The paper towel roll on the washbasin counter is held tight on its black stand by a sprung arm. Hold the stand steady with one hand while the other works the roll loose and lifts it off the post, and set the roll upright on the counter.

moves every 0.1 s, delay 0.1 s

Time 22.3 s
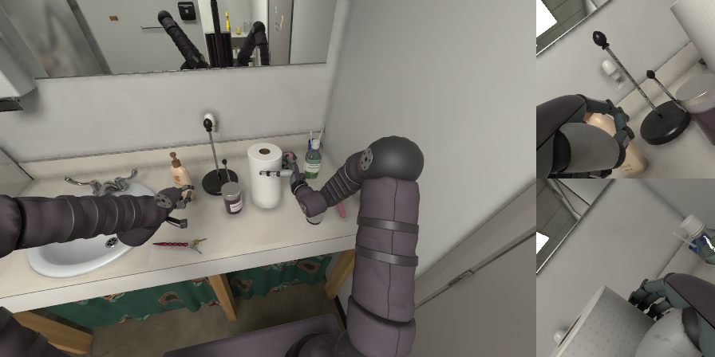C543 R502634416412499548548500588110t516475637i521599640m504600641r487600637l472604621e557560325 L423650373501591542498542409000t534412605i530383640m505469567r491471561l479470556e404545266

R499500499t497519506
hold
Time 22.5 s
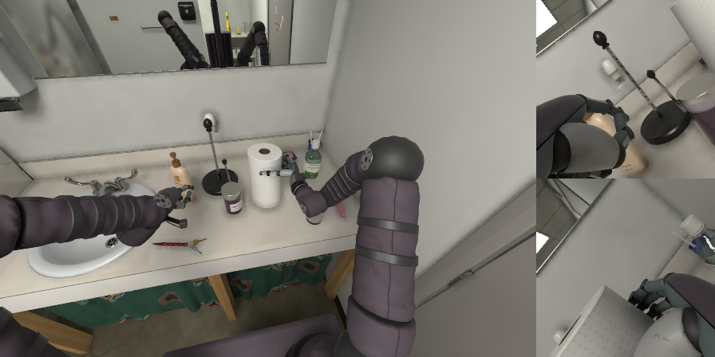C543 R502634416412499548548500588110t515475637i522600640m504600641r487601637l472604621e557560325 L423650373501591542498542409000t534412605i530383640m505469567r491471561l479470556e404545266

hold
R499499499t497518505i499489500m500492499r500497500
Rt499507503i500495501m500496500r500499500
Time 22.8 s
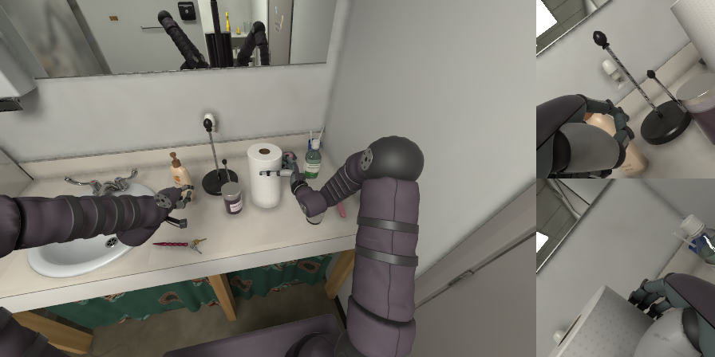C543 R502634416412500548548500588109t515476637i521600640m504600641r487601637l472604621e557560325 L423650373501591542498542409000t534412605i530383640m505469567r491471561l479470556e404545266

Rt500499499i500501500m500501500r500501500
Rt500497499i500503500m500503500r500503500l500503500
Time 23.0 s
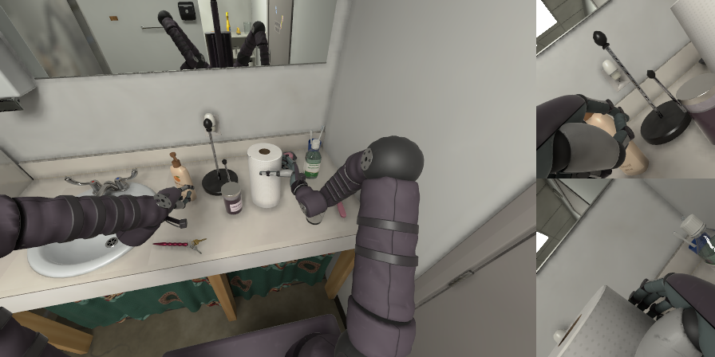C543 R502634416412500548548500588111t515475637i522600640m504601641r487601637l472604621e557560325 L423650373501591542498542409000t534412605i530383640m505469567r491471561l479470556e404545266

Rt500496498i500504500m500504500r500504500l500504499
R501499498t500490494i500516497m500514497r500513496l499511494
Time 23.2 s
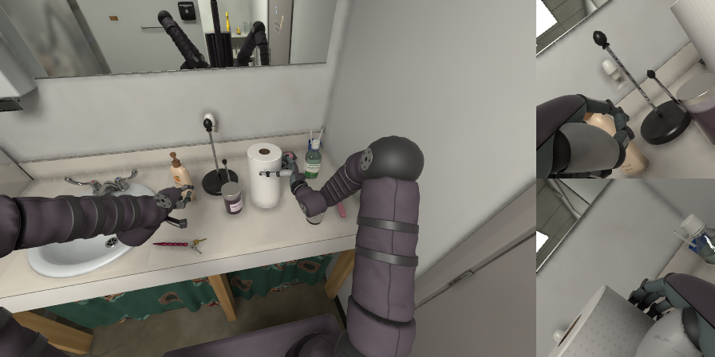C543 R502634416412500548548500588114t515473636i521603639m504603641r487603637l472606621e557560325 L423650373501591542498542409000t534412605i530383640m505469567r491471561l479470556e404545266

R506498495t498484489i500528487m500520490r501519490l498521486
R514498490t500483487i500526484m500526483r500526483l497524481
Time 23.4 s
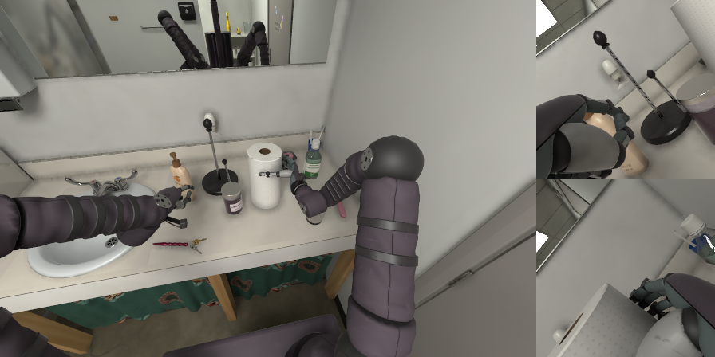C543 R502634416412500548548500588114t515466632i522614638m504612639r487612634l472612618e557560325 L423650373501591542498542409000t534412605i530383640m505469567r491471561l479470556e404545266

R526495482t501490491i500514488m500517486r500518487
R535491476t501495494
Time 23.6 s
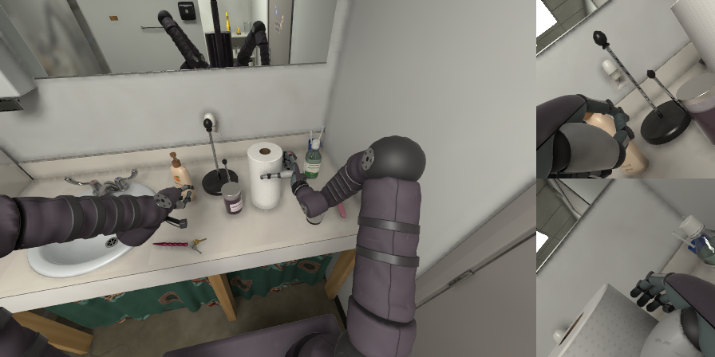C543 R504634414412500548548500588114t515455624i522632625m504629627r487629623l470629605e559559323 L423650373501591542498542409000t534412605i530383640m505469567r491471561l479470556e405545266

R539486473m500502498r500503498
R539482473500500500500i499500500
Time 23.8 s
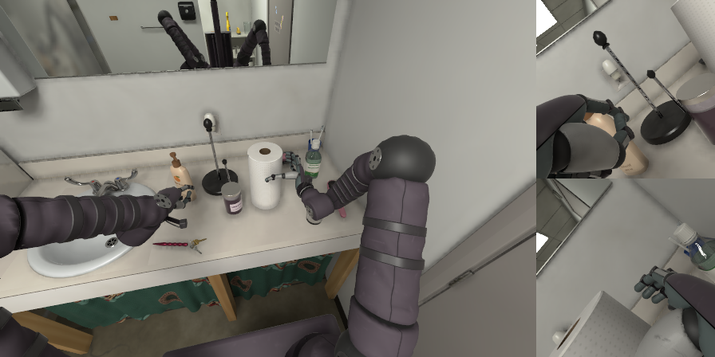C543 R510632410412500548548500588114t515452620i522634623m504633623r487633619l469632602e562556320 L423650373501591542498542409000t534412605i530383640m505469567r491471561l479470556e404545266

R534480476
R528480480
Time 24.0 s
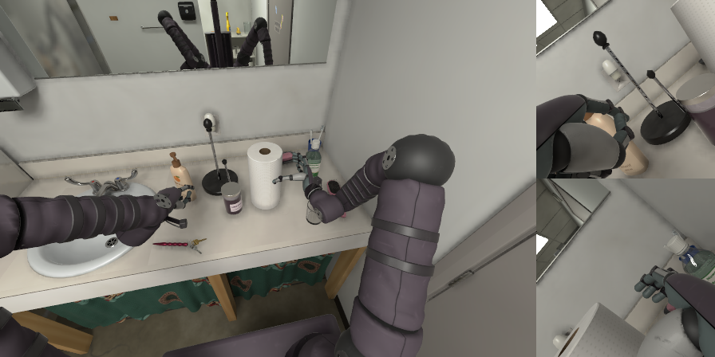C543 R517630406412500548548500588114t515452620i521634623m504634623r487634619l469632602e565553315 L423650373501591542498542409000t534412605i530383640m505469567r491471561l479470556e404545266

R518486487
hold
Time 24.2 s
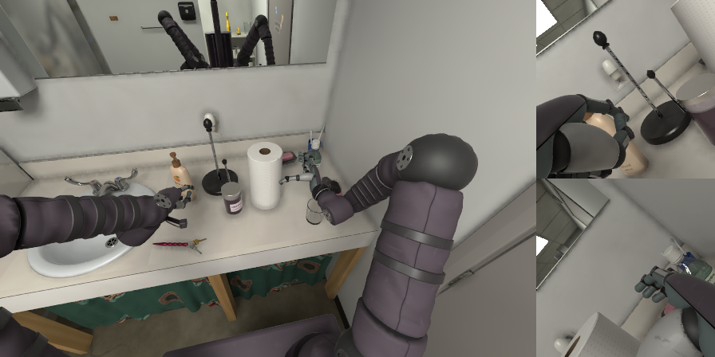C543 R521626403412500548548500588114t515452620i521634623m504634623r487634619l469632602e567551311 L423650373501591542498542409000t534412605i530383640m505469567r491471561l479470556e404545266

hold
hold
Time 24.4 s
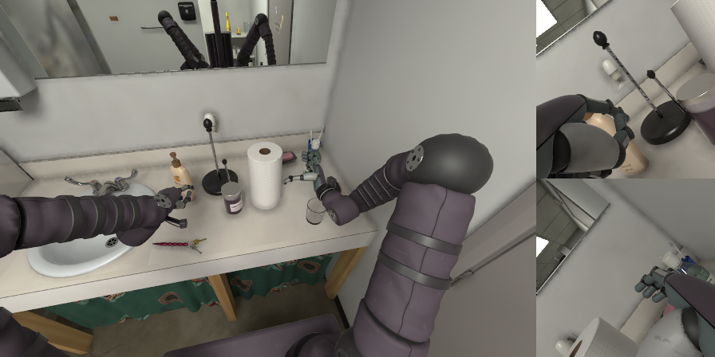C543 R522626402412500548548500588114t515452620i521634623m504634623r487634619l469632602e568550311 L423650374501591542498542409000t534412605i530383640m505469567r491471561l479470556e404545266

hold
hold
